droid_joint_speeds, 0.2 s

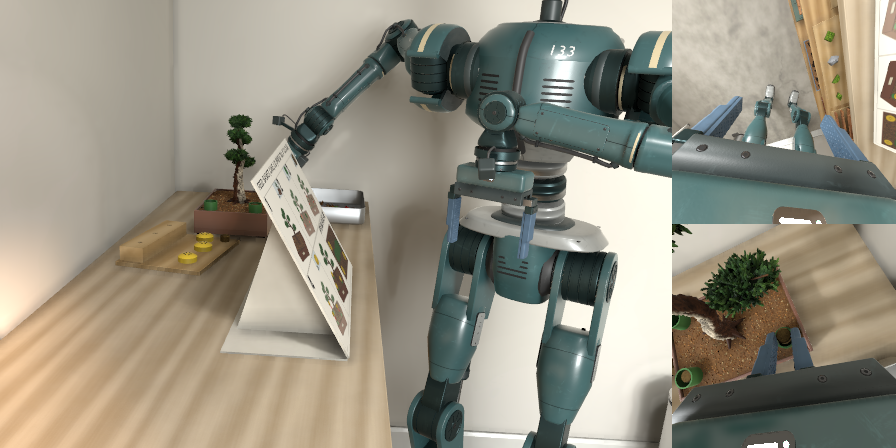R joints 74 142 -122 113 29 -25 83, 48 -680 958, 25 -57 -79, -92 -40 0, 20. L joints 72 27 -80 116 -104 98 -94, 360 59 1019, 0 0 -100, 0 -100 0, 110. Torso joints 498. Base. Camera 1340 447 1317, -79 -55 -26, -58 81 5

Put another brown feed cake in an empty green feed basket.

[0.02, -0.01, -0.01, -0.01, -0.01, 0.00, 0.00, 0.83, 0.00, 0.00, 0.00, 0.00, 0.00, 0.00, 0.00, 0.00, 0.000, 0.000, 0.000, 0.00]
